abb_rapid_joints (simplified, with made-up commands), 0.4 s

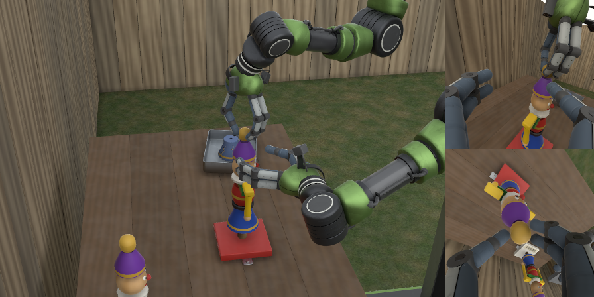R joints -28 16 92 -28 -90 -107, 556 3 327, 2 21 -98, -69 71 14, 28, tips 0 -23 145, 12 22 146, -12 22 147. L joints 17 8 64 84 -108 -20, 549 121 327, 62 -79 0, -79 -62 0, 75, tips 0 47 145, 12 -46 147, -12 -46 147. Torso joints 836. Base. Camera 774 1148 991, -12 -84 -52, -99 14 0
T_ROB_R: MoveAbsJ [-28.2,15.9,91.9,-28.3,-89.9,-106.7], v10, fine, tool0;
T_ROB_R: g_MoveTo 27.7;
T_ROB_R: Set_thumb [0.0,-22.6,144.5];
T_ROB_R: Set_index [11.5,22.2,146.3];
T_ROB_R: Set_middle [-11.5,22.1,146.6];
T_ROB_L: MoveAbsJ [17.1,8.0,63.5,83.6,-107.9,-19.8], v10, fine, tool0;
T_ROB_L: g_MoveTo 75.5;
T_ROB_L: Set_thumb [0.0,46.8,145.1];
T_ROB_L: Set_index [11.5,-45.8,146.6];
T_ROB_L: Set_middle [-11.5,-45.7,146.6];
Set_torso [836.1];
Set_base [0.0,0.0,0.0];

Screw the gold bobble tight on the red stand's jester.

T_ROB_R: MoveAbsJ [-21.8,16.0,91.7,2.2,-73.9,-165.6], v400, fine, tool0;
T_ROB_R: g_MoveTo 22.5;
T_ROB_R: Set_thumb [0.0,-20.6,145.5];
T_ROB_R: Set_index [11.5,19.9,146.3];
T_ROB_R: Set_middle [-11.5,18.9,146.6];
T_ROB_L: MoveAbsJ [17.1,8.1,63.5,83.6,-107.9,-19.8], v10, fine, tool0;
T_ROB_L: g_MoveTo 76.4;
T_ROB_L: Set_thumb [0.0,47.5,145.1];
T_ROB_L: Set_index [11.5,-46.4,146.5];
T_ROB_L: Set_middle [-11.5,-46.0,146.6];
Set_base [-0.2,0.1,0.0];
